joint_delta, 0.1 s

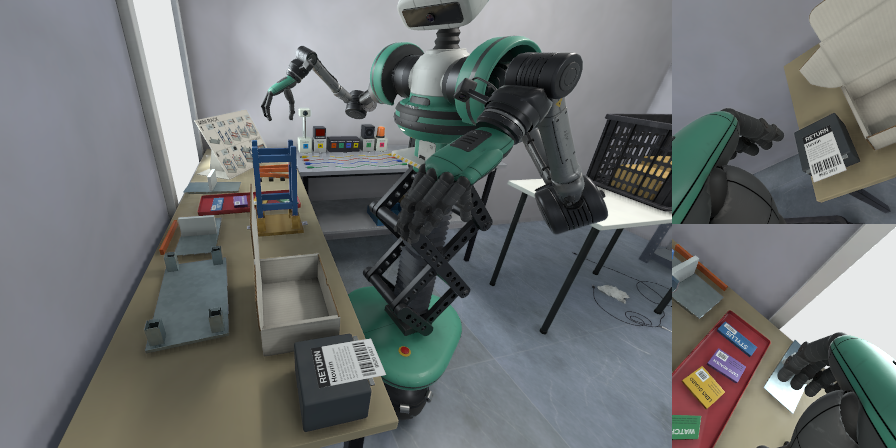R joints -7 61 34 131 62 -90 26, 399 -383 317, -1 0 -100, 100 -9 -1, 61, tips 15 9 124, 21 84 126, 4 85 125, -12 85 122, -27 91 108. L joints -1 45 41 124 58 -99 0, 381 449 302, 0 0 -100, -100 0 0, 96, tips 15 12 123, 21 -106 124, 4 -106 125, -13 -107 122, -28 -104 102. Torso joints 286. Base. Camera 681 746 501, -37 -80 -47, -92 40 4

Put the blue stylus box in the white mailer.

R542549359438454602541488t501515499i500494500m500497500r500495500l500491501 B500500500
